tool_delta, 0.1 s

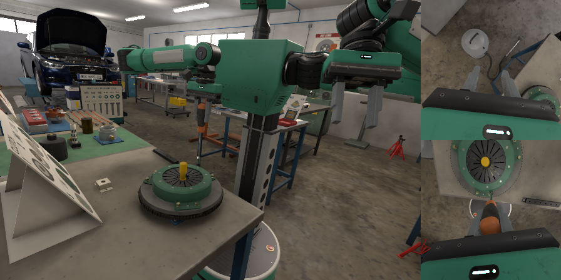R -15 169 722, -1 100 -1, -89 0 46, 29. L 263 62 362, -12 88 -46, -97 0 26, 45. Base. Camera 445, 3 33 94, 100 -9 0

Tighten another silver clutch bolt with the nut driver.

R527518497500500448471 L500501500 B500500500
